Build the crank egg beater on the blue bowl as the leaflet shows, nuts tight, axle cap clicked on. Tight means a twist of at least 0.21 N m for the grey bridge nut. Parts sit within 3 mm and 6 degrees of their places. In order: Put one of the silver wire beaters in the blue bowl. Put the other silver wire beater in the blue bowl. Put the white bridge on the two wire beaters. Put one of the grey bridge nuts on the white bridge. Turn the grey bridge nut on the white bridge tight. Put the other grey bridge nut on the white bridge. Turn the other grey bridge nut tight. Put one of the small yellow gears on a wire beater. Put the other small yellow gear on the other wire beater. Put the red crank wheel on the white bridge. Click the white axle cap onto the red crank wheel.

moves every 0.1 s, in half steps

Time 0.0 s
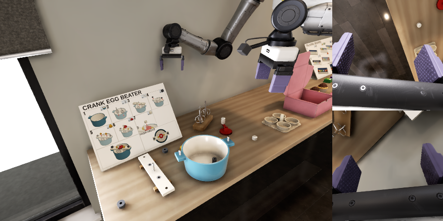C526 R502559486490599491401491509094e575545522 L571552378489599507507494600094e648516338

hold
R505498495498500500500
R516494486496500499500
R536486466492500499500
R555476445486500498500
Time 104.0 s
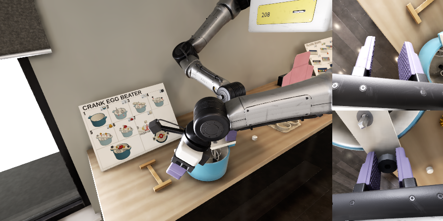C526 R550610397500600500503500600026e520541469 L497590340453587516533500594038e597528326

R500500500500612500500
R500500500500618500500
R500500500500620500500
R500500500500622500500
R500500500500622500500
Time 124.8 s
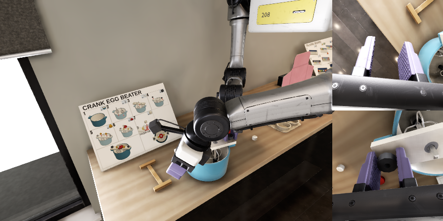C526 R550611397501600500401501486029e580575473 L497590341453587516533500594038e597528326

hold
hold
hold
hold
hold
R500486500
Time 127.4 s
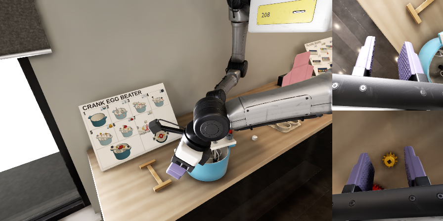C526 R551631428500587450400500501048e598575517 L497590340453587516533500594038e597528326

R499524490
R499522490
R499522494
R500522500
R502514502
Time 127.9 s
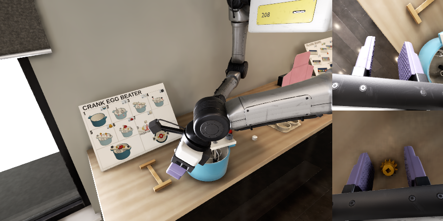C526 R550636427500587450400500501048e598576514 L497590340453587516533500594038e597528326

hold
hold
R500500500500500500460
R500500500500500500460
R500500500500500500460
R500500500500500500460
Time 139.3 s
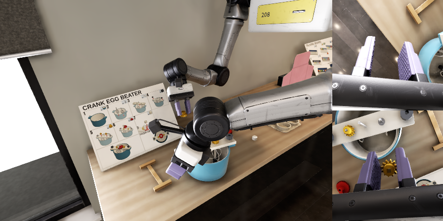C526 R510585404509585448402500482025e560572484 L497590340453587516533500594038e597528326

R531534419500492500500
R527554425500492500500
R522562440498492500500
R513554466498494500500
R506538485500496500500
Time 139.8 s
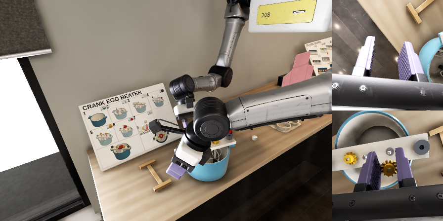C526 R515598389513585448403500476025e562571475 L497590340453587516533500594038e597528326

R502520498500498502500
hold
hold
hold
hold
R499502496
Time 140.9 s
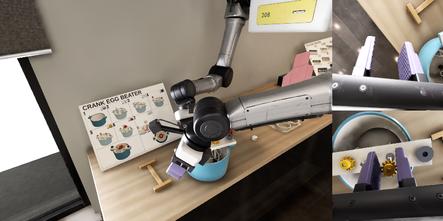C526 R516601387514585449404499473025e562571473 L497590340453587516533500594038e597528326

R503504490
R503506492500498500500
R503508493
R501508494
R501508494
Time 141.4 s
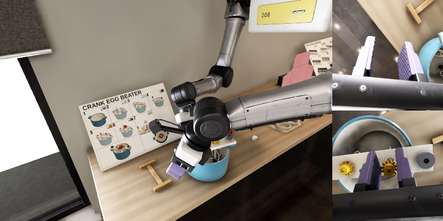C526 R517603385514585449404499472025e562570471 L497590340453587516533500594038e597528326

R501510496
R500512500
R500512502
R500510502
R500510500
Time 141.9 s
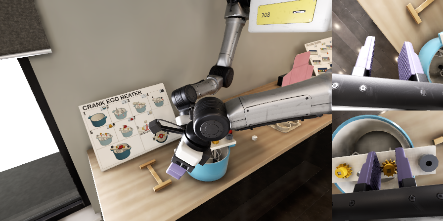C526 R517606384514585449404499472025e562570471 L497590340453587516533500594038e597528326

R500512500
R500512500
R500510500
R500508500
R500506500
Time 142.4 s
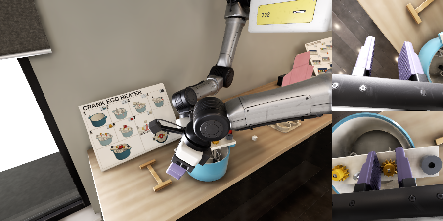C526 R517608384514585449404499472025e562570471 L497590340453587516533500594038e597528326

hold
hold
R500502500500500500512
hold
hold
R500500500
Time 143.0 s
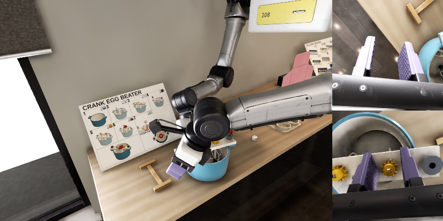C526 R517609384514585449404499472037e562571471 L497590340453587516533500594038e597528326

hold
hold
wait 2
R500488500
R500474500500500500505
R503456506500502500500
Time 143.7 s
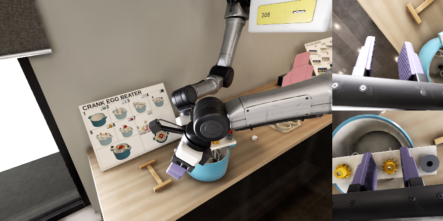C526 R517605384514585449404499473037e562570471 L497590340453587516533500594038e597528326

R508446515500506500500e502504514
R522450537502510500500
R537460561502512500500
R553476583502514500500
R558490595502516500500
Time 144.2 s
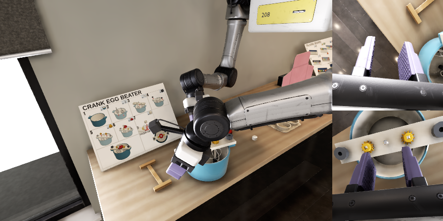C526 R526594399508585449401499483042e570575482 L497590340453587516533500594038e597528326

R561500600502516500500
R561506600502516500500e578512592
R561510598502516500500e580504593
R561512598502516500500e584496591
R561514600504516497500e590486590
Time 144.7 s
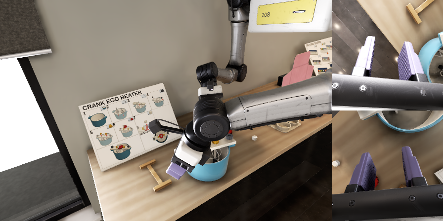C526 R542596425500586449400499498042e592577505 L497590340453587516533500594038e597528326

R561516598504516497500e590476590
R559522597502518500500e592468590
R559530597502518500500e594458589
R556540591502516500500
R551552586502516500500
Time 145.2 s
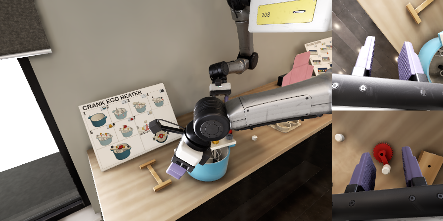C526 R557604450493587451401500514042e617568528 L497590340453587516533500594038e597528326

R540564567502514500500
R529568546502512500500
R513554522502510500500
R505536509e508496501
R500518502e498500502
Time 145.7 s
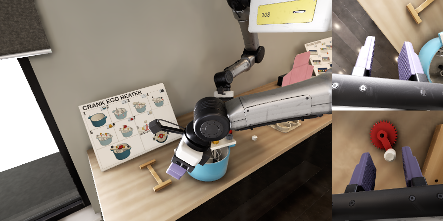C526 R563617459490588453402500522042e628561534 L497590340453587516533500594038e597528326

Re498500502
hold
hold
R500500498500502500500
R500500498500500500500
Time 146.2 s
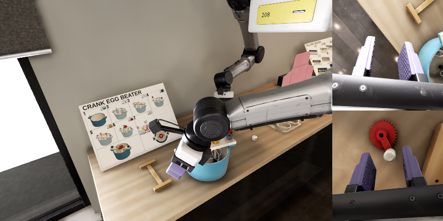C526 R563618459489588453403500522042e628561534 L497590340453587516533500594038e597528326

R499506496500496500500
R495512493500492500500
R494526487500492500500
R496536484500494500500
R500536488500496500500
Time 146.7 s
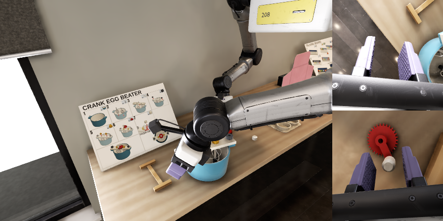C526 R562624456492588453401500517042e624563532 L497590340453587516533500594038e597528326

R501530494
R500524500
R500518500
R500510500
R500504500
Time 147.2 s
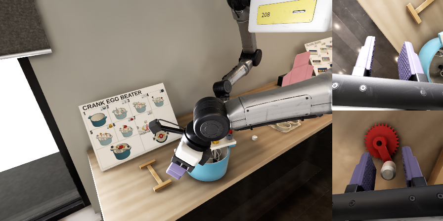C526 R562628456492588453401500516042e623564531 L497590340453587516533500594038e597528326

hold
R500500500500500500460
R500500500500500500460e493500507
R500500500500500500460e493500507
R498500500500500500462e498500502
R500500500
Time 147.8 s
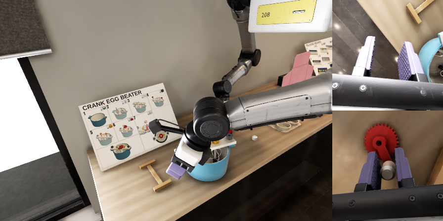C526 R562629456492588453401500516020e622564532 L497590341453587516533500594038e597528326

hold
hold
hold
R500486500
R499468496500498500500
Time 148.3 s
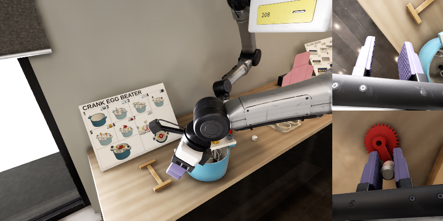C526 R562627456492588453401500516020e622564532 L497590340453587516533500594038e597528326

R492440487500496500500
R482418474500496500500
R469406452500496500500e467524470
R458410433500494500500
R448418419500494500500
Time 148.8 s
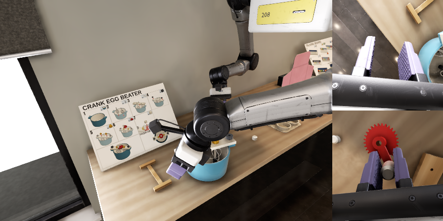C526 R554605444494588453401500512020e617568526 L497590341453587516533500594038e597528326

R445428411500494500500
R442438407500494500500e413540406
R440444406500494500500e407530402
R435448404498494500500
R437452402498494500500
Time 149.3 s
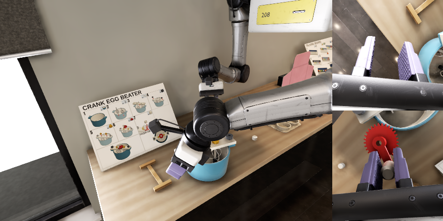C526 R538589420497588452400500506020e594578501 L497590340453587516533500594038e597528326

R437456402500494500500
R437460404500494500500e415488403
R445478415498494500500
R456498432
R476516457500498500500
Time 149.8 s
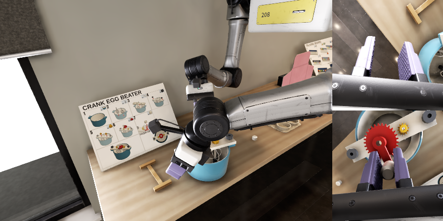C526 R524584398499588452400500502020e575575478 L497590340453587516533500594038e597528326

R489524481500498500500
R495520497
hold
hold
hold
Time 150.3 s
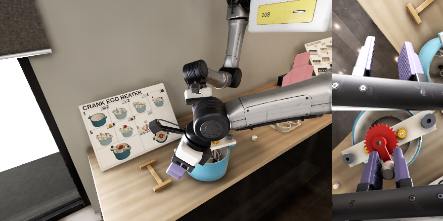C526 R523587396500588452400500501020e574574476 L497590340453587516533500594038e597528326

R502502502
R502506502
R500508500500502500500
R500510500
R500510500500502500500
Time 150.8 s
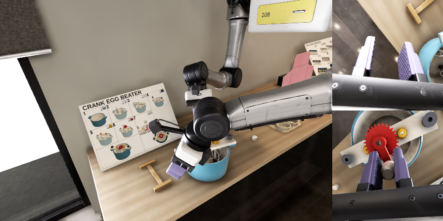C526 R523589396499588452400500502020e575575476 L497590340453587516533500594038e597528326

R500512502500502500500
R500512502
R500512500
R500510500
R500510500
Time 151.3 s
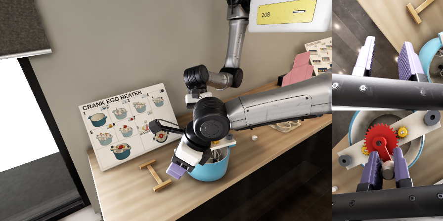C526 R523592397499588452400500502020e576575477 L497590340453587516533500594038e597528326

R500510500
R500510500
R498510500
R498510500
R500510500
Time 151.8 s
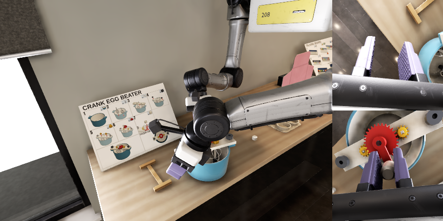C526 R523595397499588452400500503020e576575478 L497590340453587516533500594038e597528326

R500510500
R500512500e497502507
R500512500
R500510500
R500510500
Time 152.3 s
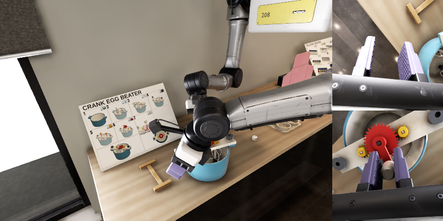C526 R523597397499588452400500503020e576575479 L497590340453587516533500594038e597528326

R500510500
R500510500
R500510500
R500510500
R500508500
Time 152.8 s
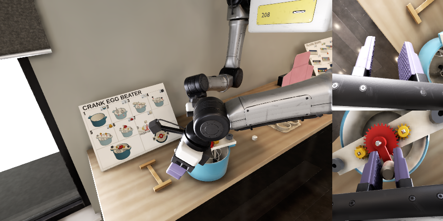C526 R523600397499588452400500502020e577576479 L497590340453587516533500594038e597528326

hold
hold
hold
R500500500500500500513
hold
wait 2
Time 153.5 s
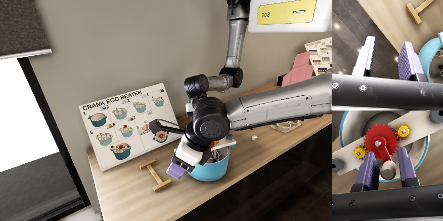C526 R523600396499588452400500502033e577576479 L497590340453587516533500594038e597528326

hold
hold
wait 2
R500486500
R500472500500500500509
R500458500
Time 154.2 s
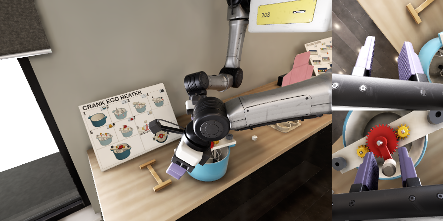C526 R523597397499588452400500503033e577576478 L497590340453587516533500594038e597528326

R502448502
R515448508500496500500
R535458515500490500500e504502514
R563480527500486500500e525508535
R586502538500484500500e550512551
